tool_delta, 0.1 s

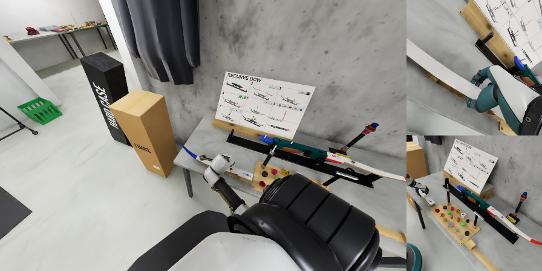R 125 723 412, 10 99 -4, 40 0 91, 35, tips 15 23 124, 23 72 125, 6 72 125, -10 40 65, -21 40 58. Base. Head -34 47. Camera 756, 0 73 68, 100 0 0

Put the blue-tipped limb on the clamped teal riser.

R499500497500500500484t502519495i499489498m499490497r500500498l500500498 B500500500
